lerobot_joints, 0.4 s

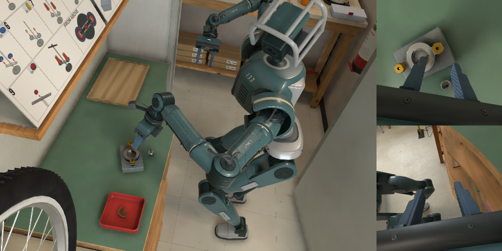R joints 27 108 -30 137 -26 47 -75, 291 -197 91, 9 81 -57, 99 -10 1, 50. L joints 94 61 -83 110 -104 90 22, 498 303 61, 35 11 -93, -38 -89 -24, 42. Torso joints 275. Base. Camera 361 1105 1009, -2 -70 -72, -99 -8 11
{"right_j1.pos": 26.6, "right_j2.pos": 108.1, "right_j3.pos": -30.1, "right_j4.pos": 136.8, "right_j5.pos": -26.1, "right_j6.pos": 47.3, "right_j7.pos": -75.4, "right_grip.pos": 45, "left_j1.pos": 94.3, "left_j2.pos": 61.3, "left_j3.pos": -83.2, "left_j4.pos": 109.7, "left_j5.pos": -104.1, "left_j6.pos": 90.0, "left_j7.pos": 22.5, "left_grip.pos": 38, "t1.pos": 275.2, "forward.pos": 0.0, "left.pos": 0.0, "turn_left.pos": 0.0}

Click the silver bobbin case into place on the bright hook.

{"right_j1.pos": 26.6, "right_j2.pos": 108.2, "right_j3.pos": -30.0, "right_j4.pos": 136.8, "right_j5.pos": -26.1, "right_j6.pos": 47.4, "right_j7.pos": -75.3, "right_grip.pos": 45, "left_j1.pos": 87.4, "left_j2.pos": 71.4, "left_j3.pos": -83.5, "left_j4.pos": 133.3, "left_j5.pos": -130.6, "left_j6.pos": 84.4, "left_j7.pos": 67.7, "left_grip.pos": 38, "t1.pos": 274.9, "forward.pos": -0.1, "left.pos": -0.1, "turn_left.pos": 0.0}
